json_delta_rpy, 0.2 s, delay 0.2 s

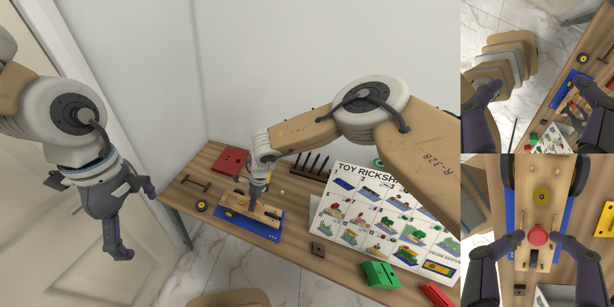R 418 -143 852, 0 0 -100, 89 -46 0, 34, tips 0 -26 146, 0 25 146. L 270 150 1095, 1 0 -100, 100 -8 1, 100, tips 0 59 146, 0 -58 146. Base. Head -7 41. Camera 104 -10 1399, 75 -9 -66, -12 -99 0

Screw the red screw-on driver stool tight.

{"right": {"grip": 0.21, "thumb": {"thumb_x": 0.0, "thumb_y": 3.7, "thumb_z": -0.1}, "index": {"index_x": 0.0, "index_y": -3.6, "index_z": 0.0}}}
